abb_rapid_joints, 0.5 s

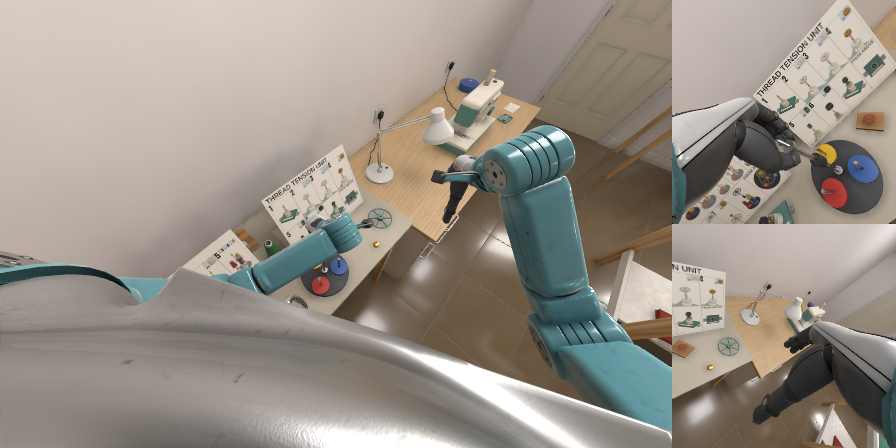R joints 35 15 -34 117 12 -107 39, 457 -124 1343, 0 0 -100, 100 0 0, 96, tips 15 -12 123, 21 106 124, 4 106 125. L joints 11 9 -42 100 -23 -107 93, 372 159 1135, 0 0 -100, -52 -85 0, 22, tips 16 -28 125, 24 -65 125, 6 -66 126. Torso joints 689. Base. Head 17 58. Camera 77 20 1733, 51 16 -84, 30 -95 0
T_ROB_R: MoveAbsJ [35.4,15.4,-33.8,117.4,12.3,-107.0,38.7], vmax, fine, tool0;
T_ROB_R: g_MoveTo 96.0;
T_ROB_R: Set_thumb [15.0,-12.0,123.1];
T_ROB_R: Set_index [21.2,105.6,124.3];
T_ROB_R: Set_middle [4.0,106.3,125.3];
T_ROB_L: MoveAbsJ [11.3,9.0,-42.4,100.0,-23.2,-107.2,93.2], vmax, fine, tool0;
T_ROB_L: g_MoveTo 22.4;
T_ROB_L: Set_thumb [15.6,-28.1,124.6];
T_ROB_L: Set_index [23.9,-65.5,125.1];
T_ROB_L: Set_middle [6.2,-65.6,125.8];
Set_torso [689.4];
Set_base [0.0,0.0,0.0];
Set_head [17.4,57.5];

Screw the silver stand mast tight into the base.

T_ROB_L: MoveAbsJ [11.5,8.6,-42.7,99.4,-23.7,-107.8,93.5], vmax, fine, tool0;
T_ROB_L: Set_thumb [15.7,-28.1,124.7];
T_ROB_L: Set_middle [6.2,-65.5,125.8];
Set_base [-0.1,0.0,0.0];
